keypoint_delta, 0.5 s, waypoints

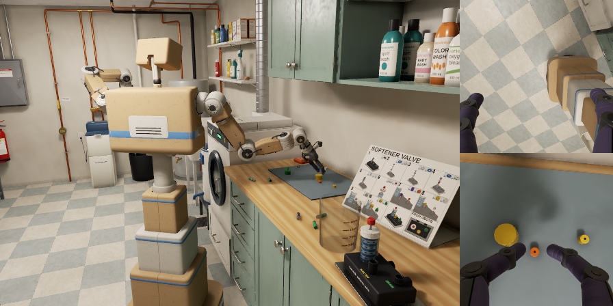R 457 566 1712, 51 84 19, 35 0 -94, 25, tips 0 -21 146, 0 20 147. L -632 366 2105, 0 100 0, 98 0 -22, 126, tips 0 75 146, 0 -74 147. Base. Camera 642, -1 26 97, 100 2 0

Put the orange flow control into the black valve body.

R499551502499500504502501496t500500500i500501500 L500500500 B500500500
